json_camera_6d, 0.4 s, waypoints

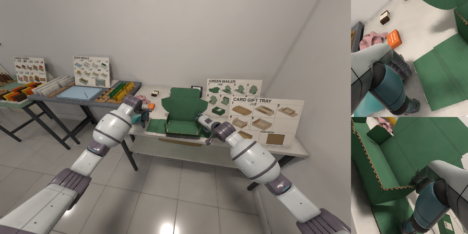R 196 64 847, 10 31 95, -52 -79 31, 84, tips 17 12 153, 31 119 154, 3 113 154. L -230 40 884, -7 82 57, -5 57 -82, 62, tips 21 -17 153, 30 -99 155, 6 -100 155. Base. Head 4 42. Camera 1433, 0 -75 -67
{"right": {"position": [0.196, 0.064, 0.847], "rotation": [-0.848, 0.523, -0.086, -0.521, -0.794, 0.313], "gripper": 0.084, "thumb": [0.017, 0.012, 0.153], "index": [0.031, 0.119, 0.154], "middle": [0.003, 0.113, 0.154]}, "left": {"position": [-0.230, 0.040, 0.884], "rotation": [0.996, 0.084, 0.001, -0.047, 0.570, -0.821], "gripper": 0.062, "thumb": [0.021, -0.017, 0.153], "index": [0.030, -0.099, 0.155], "middle": [0.006, -0.100, 0.155]}, "base": [0.000, 0.000, 0.000], "head": [0.069, 0.732]}

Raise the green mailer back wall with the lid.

{"right": {"position": [0.197, 0.075, 0.859], "rotation": [-0.844, 0.528, -0.095, -0.528, -0.786, 0.322], "gripper": 0.092, "thumb": [0.021, 0.003, 0.153], "index": [0.030, 0.115, 0.155], "middle": [0.006, 0.114, 0.155]}, "left": {"position": [-0.228, 0.040, 0.889], "rotation": [0.996, 0.085, 0.001, -0.048, 0.568, -0.821], "gripper": 0.062, "thumb": [0.021, -0.017, 0.154], "index": [0.030, -0.099, 0.155], "middle": [0.006, -0.099, 0.155]}, "base": [0.000, 0.000, 0.000], "head": [0.069, 0.732]}
